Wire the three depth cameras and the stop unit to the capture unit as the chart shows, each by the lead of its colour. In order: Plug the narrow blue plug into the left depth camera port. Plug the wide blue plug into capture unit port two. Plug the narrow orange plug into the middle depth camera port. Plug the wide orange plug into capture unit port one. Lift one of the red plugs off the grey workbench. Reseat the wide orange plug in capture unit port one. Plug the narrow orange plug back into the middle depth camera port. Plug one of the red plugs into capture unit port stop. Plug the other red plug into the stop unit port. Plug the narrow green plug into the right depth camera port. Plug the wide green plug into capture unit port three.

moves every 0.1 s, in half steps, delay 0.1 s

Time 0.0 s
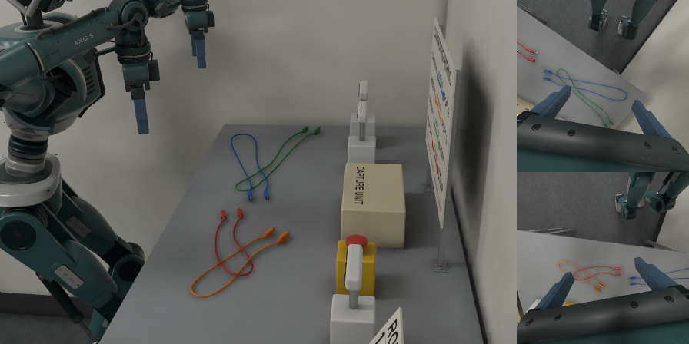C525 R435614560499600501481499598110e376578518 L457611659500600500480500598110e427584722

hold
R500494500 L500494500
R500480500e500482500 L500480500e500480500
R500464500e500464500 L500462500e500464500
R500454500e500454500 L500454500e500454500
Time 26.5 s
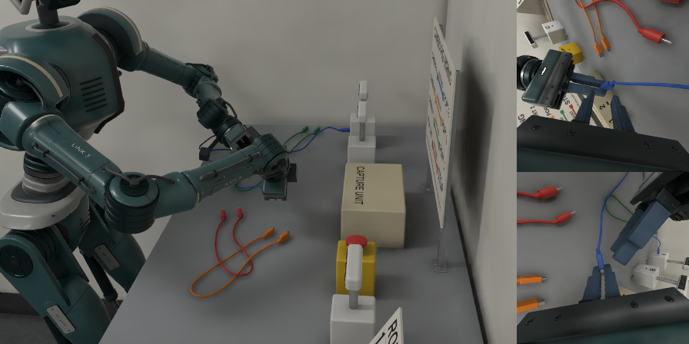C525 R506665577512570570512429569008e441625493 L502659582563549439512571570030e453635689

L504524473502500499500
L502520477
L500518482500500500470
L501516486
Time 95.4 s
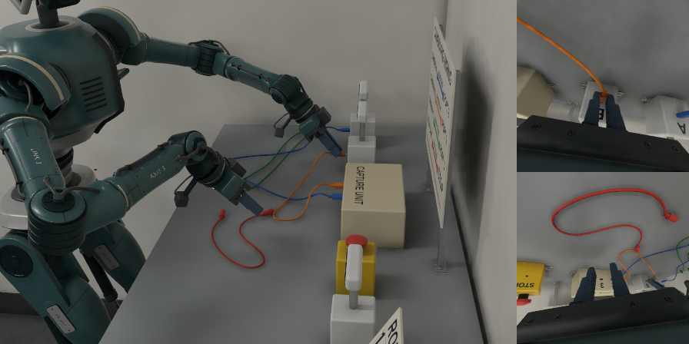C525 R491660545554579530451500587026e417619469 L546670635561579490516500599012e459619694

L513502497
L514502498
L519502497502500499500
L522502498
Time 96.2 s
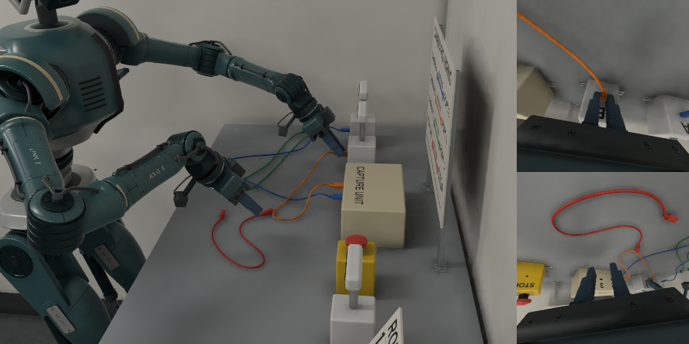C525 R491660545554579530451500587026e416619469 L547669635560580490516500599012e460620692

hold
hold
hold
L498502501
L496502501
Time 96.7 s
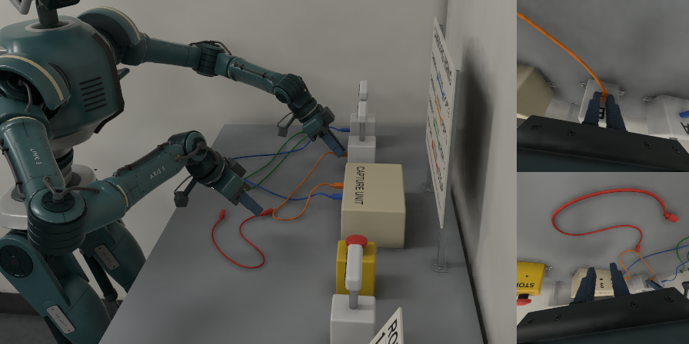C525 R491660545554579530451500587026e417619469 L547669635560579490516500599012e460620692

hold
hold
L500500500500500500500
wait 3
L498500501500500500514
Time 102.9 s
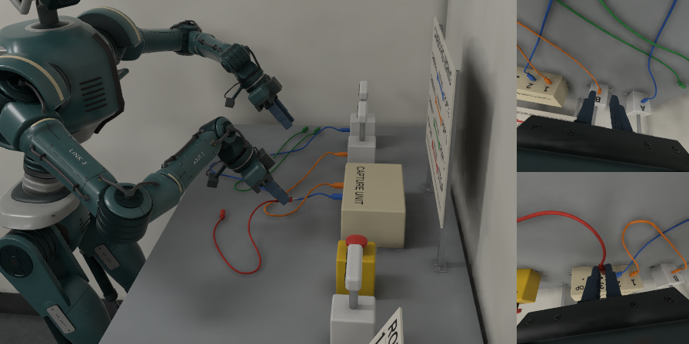C525 R509665560561579508488500599010e437629491 L515650641560579490516500599026e444609711

R579528458499548498500e527508548
R572536477499526498500
R552534493
R527522501
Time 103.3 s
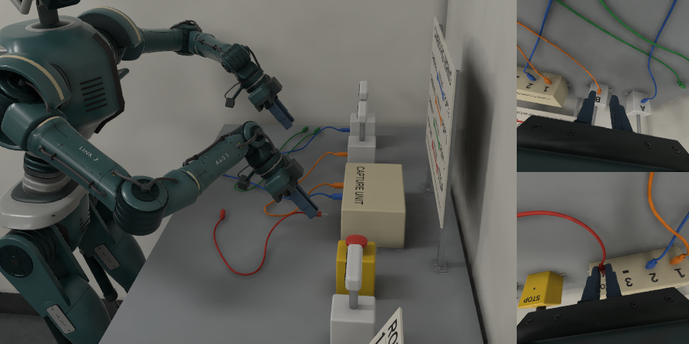C525 R523671552560579489517500598010e442631500 L515650641560579490516500599026e444609711

R510508502
hold
R500500500500500500500
hold
R502500496
R505498493
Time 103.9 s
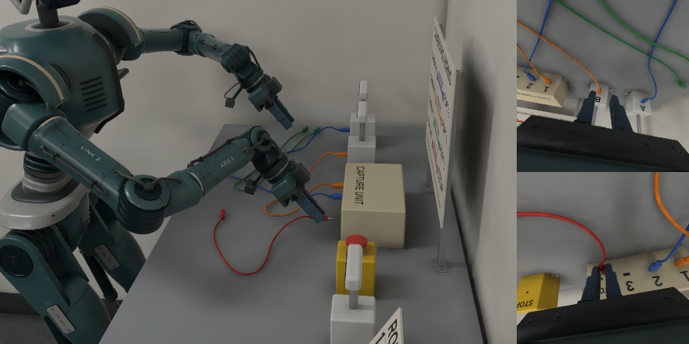C525 R526673552561579489517500599010e443631503 L515650641560579490516500599026e444609711

R507498489
R505498491
R504498489
R506498492
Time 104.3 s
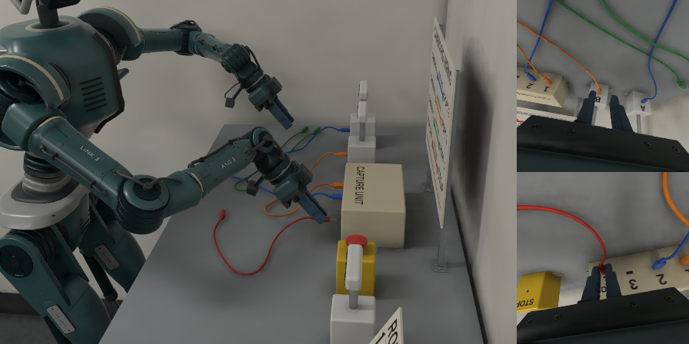C525 R527672551561579490517500599010e443631502 L515650641560579490516500599026e444609711

R509498495
R512500498
R512500498
R512500498
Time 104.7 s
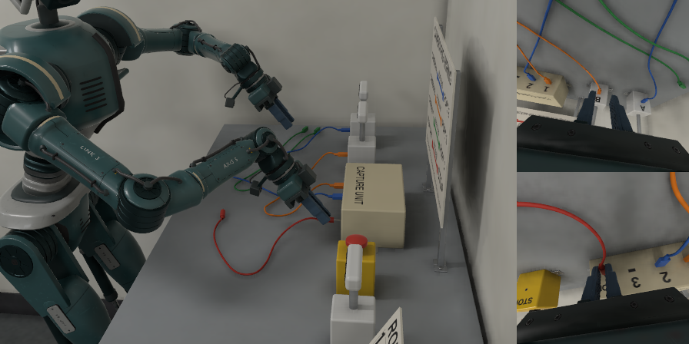C525 R529672549561579489517500599010e443630502 L515650641560579490516500599026e444609711

R512500498
R513500497
R514500498
R514500498
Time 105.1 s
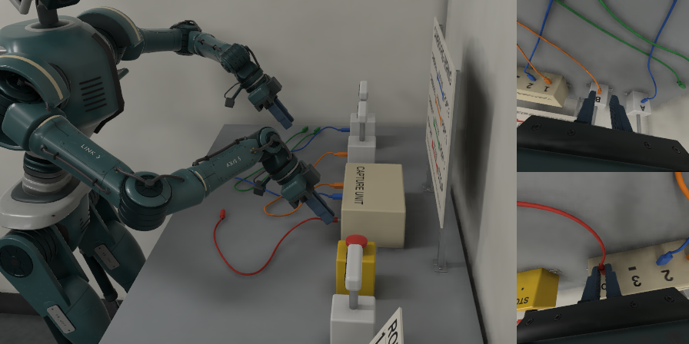C525 R531672549561579490517500599010e444630503 L515650641560579490516500599026e443609711

R516500497
R517500496
R520500496
R522500495
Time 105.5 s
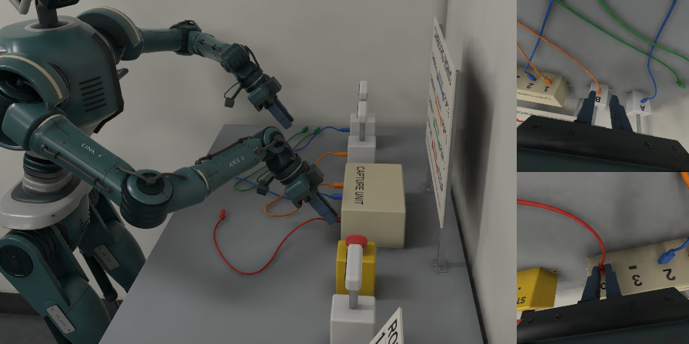C525 R532672549560579490517500599010e445629504 L514650641560579490516500599026e443609711

R523500496
R527500495
R503502500500500497500
hold
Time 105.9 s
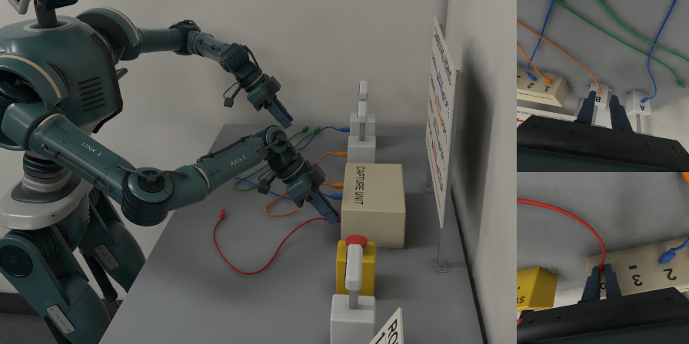C525 R533672549559580489517500599010e445629505 L514650641561579490516500599026e443609711

hold
hold
hold
hold
R500500500500498497500
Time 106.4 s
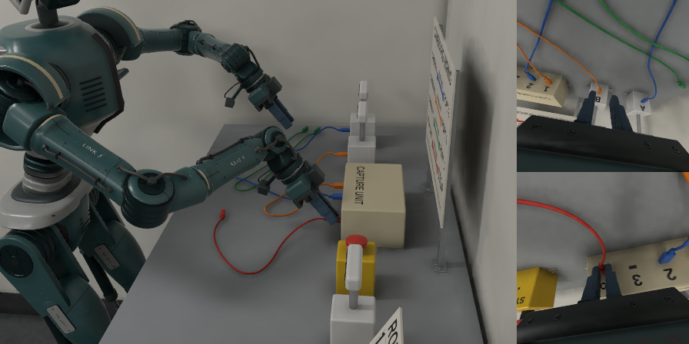C525 R533672549560580489518500598010e445630504 L515650641560579490516500599026e444609711

R497500500
hold
hold
R497500500500500500515
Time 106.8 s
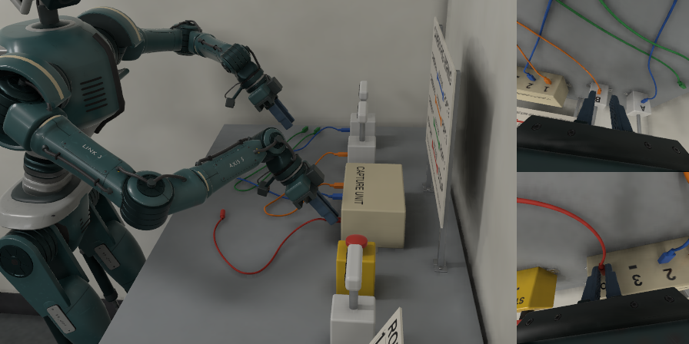C525 R533672549561579490517500599010e445630504 L515650641560579490516500599026e444609711

R497500500500500500511
hold
hold
R496496501
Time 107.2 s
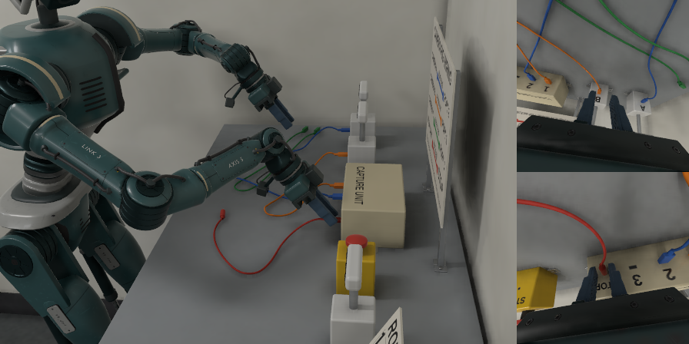C525 R532672549561579490517500599021e444630504 L515650641560579490516500599026e444609711

R477472504
R455450509500494500500
R429450520500474500500
R409464531498450501505e464488434
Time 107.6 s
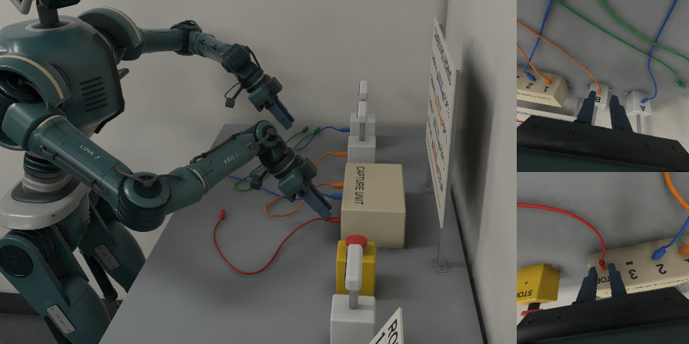C525 R528667550561579491515500599021e443629501 L515650641560579490516500599026e444609711

R401486538498434501500e456488428
R405500539498426501500
R408508543500422503500
R408508543498422501500
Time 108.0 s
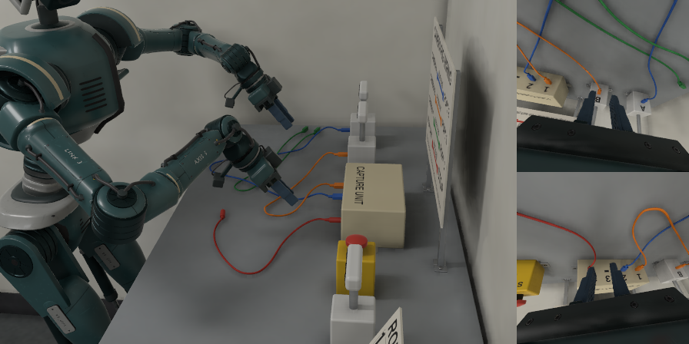C525 R511662556561579513479500598026e435627487 L515650641560579490516500599026e443609711

R407508541498422501500
R407508541498422501500
R410508541498422501500
R410510541498422501500
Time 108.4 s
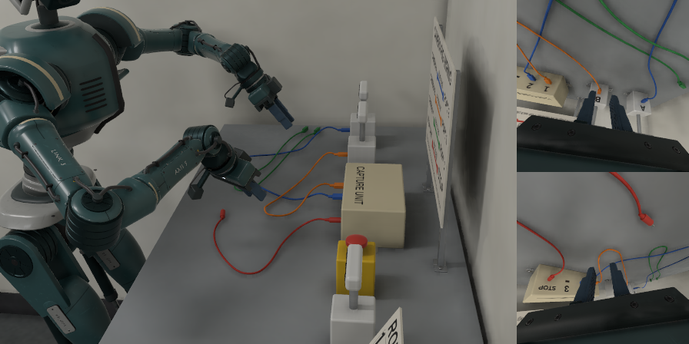C525 R490663566542579545426501567026e427624478 L515650641560579490516500599026e443609711

R413524539500426503500
R423542535501434502500
R451556522500458500500
R481556508500482500500
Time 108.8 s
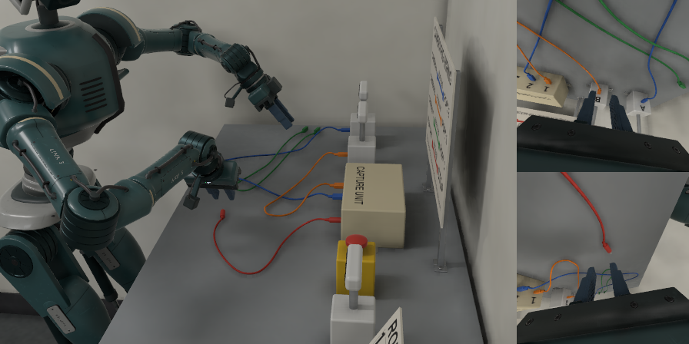C525 R472668574513579560402500521026e427624478 L515650641560579490516500599026e444609711

R496536501
hold
hold
hold
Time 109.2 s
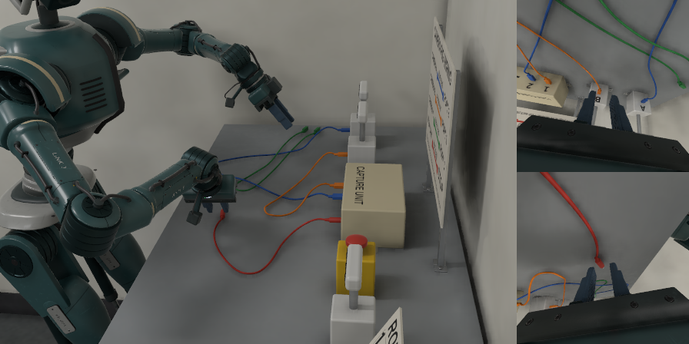C525 R469675575508579561401500513026e426627479 L515650641560579490516500599026e444609711

R503502500
R503506500500496500500
R503510503500492500500
R503512503500492500500
R503512500500492500500
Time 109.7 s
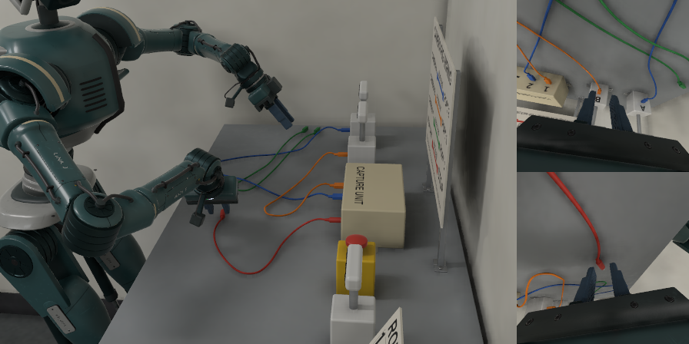C525 R470676576506579561401500510026e427627479 L515650641560579490516500599026e444609711

R503510500500492500500
R504510502500492500500
R504510502500494500500
R504510505500496500500
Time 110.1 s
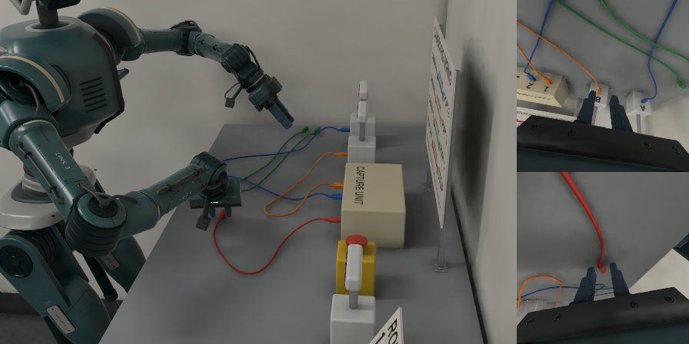C525 R471679576502579562400500504026e428628481 L515650641560579490516500599026e444609711

R502508509
R502506509
R503504510
R500500500
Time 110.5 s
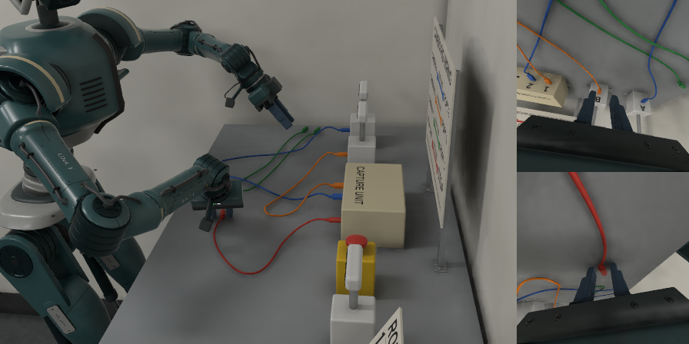C525 R471680577502579562400500502026e429629482 L515650641560579490516500599026e444609711

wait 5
R500500500500500500474
hold
hold
hold
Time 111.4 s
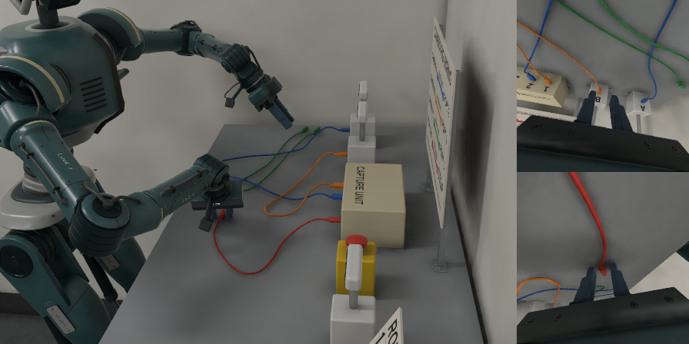C525 R471680577502579562400500503026e429629482 L515650641560579490516500599026e444609711

hold
hold
hold
hold
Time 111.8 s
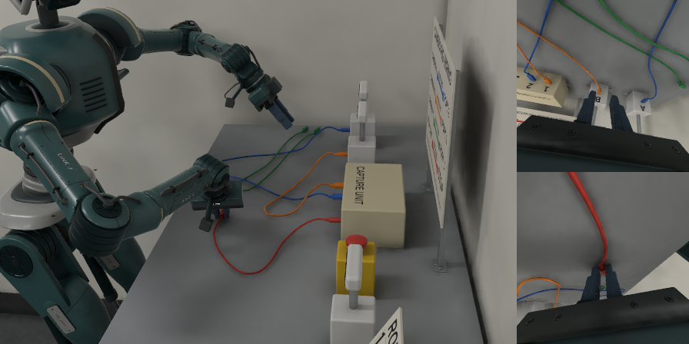C525 R471680577502579562400500503011e429629482 L515650641560579490516500599026e444609711

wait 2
R500468497498502501500
R507438489498508501500
R522436458500530500500
R540458426503552500500
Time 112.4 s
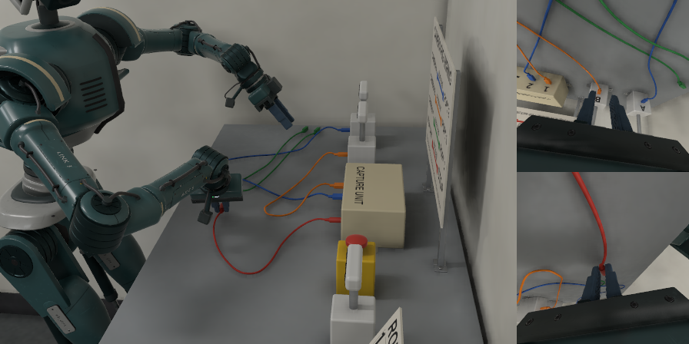C525 R472674577503579561400500505010e429626481 L515650641560579490516500599026e444609711

R550476407503566500500
R552488403502570499500
R552492403500570500500
R552494400500572500500
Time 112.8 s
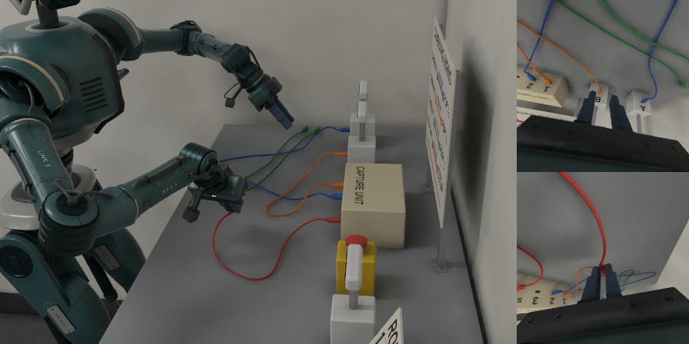C525 R481668559529579555412500547010e418622471 L515650641560579490516500599026e444609711

R555492400500572500500e466488478
R553494401502572499500e477488485
R553492401502572499500e486496493
R553494401500572500500
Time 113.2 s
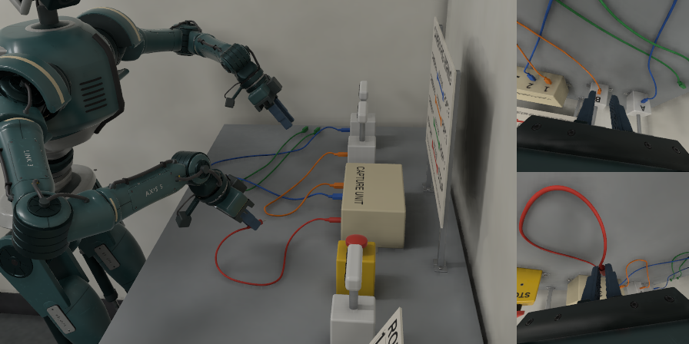C525 R492666537552579533446500584010e411619466 L515650641560579490516500599026e443609711

R555494400500572500500
R556498404500570500500
R566514419500560500500
R576530442500544500500
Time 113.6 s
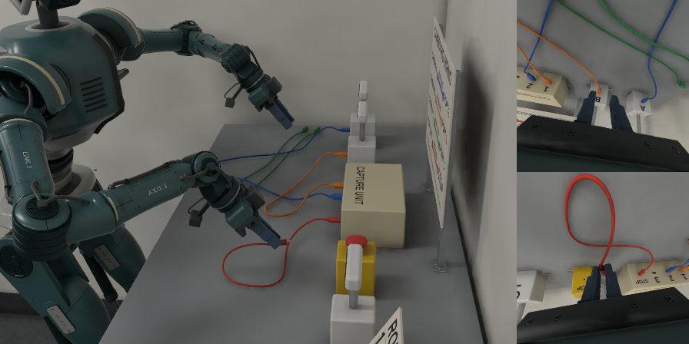C525 R503665516561579503495500600010e412621467 L515650641560579490516500599026e444609711

R568538469500524500500
R550534492e535512526
R525520502
R508508504
